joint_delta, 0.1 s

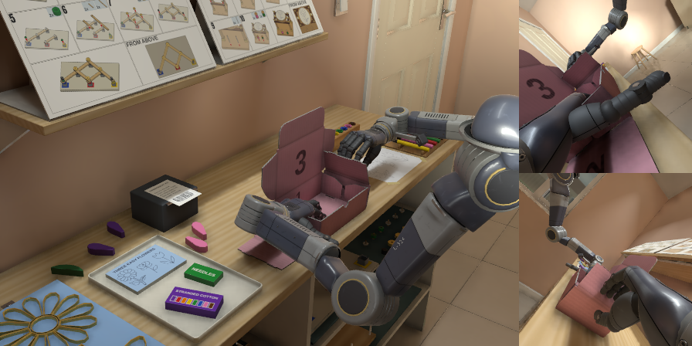R joints 57 56 -81 67 138 -77 -97, 494 -138 80, 8 71 -70, 0 70 71, 30, tips 15 24 125, 21 69 125, 4 70 126, -12 70 122, -27 72 109. L joints 36 39 -53 66 91 -81 -87, 501 72 -17, 6 -42 -90, 5 91 -42, 77, tips 123 -24 44, 22 -115 120, 4 -117 123, -13 -111 120, -33 -105 102. Torso joints 535. Base. Camera -115 1087 727, 54 -72 -44, -80 -60 2

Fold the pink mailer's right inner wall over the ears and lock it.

R488493496510496524503499t500500500i500500500m501500500r500501500l500501500 L496499500487503500495497t500500501i499503501m499502501r500500500l500500500
